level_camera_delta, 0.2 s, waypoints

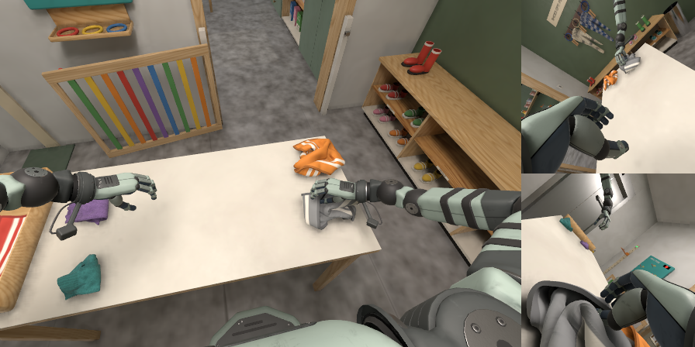R 178 634 364, -52 84 15, -81 -54 23, 20, tips 13 22 104, 17 55 105, 4 55 105, -10 55 102. L -291 506 282, 14 98 10, -83 18 -53, 40, tips 13 -13 105, 18 -66 105, 3 -66 106, -10 -66 102. Base. Head -12 54. Camera 691, 0 81 59, 100 0 0

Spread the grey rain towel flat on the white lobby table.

R498503501500500500487t500506500i501492500m500492500r500492500 L500500500500500500501t499500500i501500501m499500500 B500500500 E503501
